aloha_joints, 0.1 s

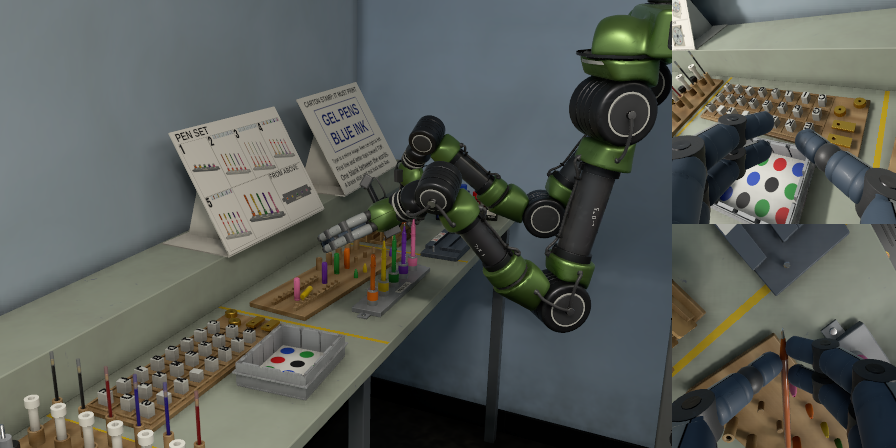R joints -21 26 105 -31 -105 -139, 581 -81 959, -4 3 -100, -82 57 5, 2, tips 0 -10 146, 12 10 147, -12 9 147. L joints 37 6 134 40 -93 62, 540 463 1070, 77 49 -42, 37 -87 -34, 15, tips 0 17 146, 12 -16 146, -12 -16 147. Torso joints 575. Base. Camera -95 1711 1545, 42 -85 -30, -90 -44 0
[0.640, 0.104, 2.346, 0.696, -1.628, 1.075, 0.12, 0.000, 0.017, 0.146, 0.012, -0.016, 0.146, -0.012, -0.016, 0.147, -0.368, 0.446, 1.826, -0.544, -1.825, -2.431, 0.02, 0.000, -0.010, 0.146, 0.012, 0.010, 0.147, -0.012, 0.009, 0.147, 0.575, 0.000, 0.000, 0.000]

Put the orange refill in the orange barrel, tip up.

[0.640, 0.104, 2.347, 0.696, -1.629, 1.075, 0.13, 0.000, 0.017, 0.146, 0.012, -0.016, 0.147, -0.012, -0.016, 0.147, -0.366, 0.421, 1.889, -0.538, -1.811, -2.366, 0.00, 0.000, -0.008, 0.145, 0.012, 0.008, 0.146, -0.012, 0.007, 0.146, 0.575, 0.000, 0.000, 0.000]
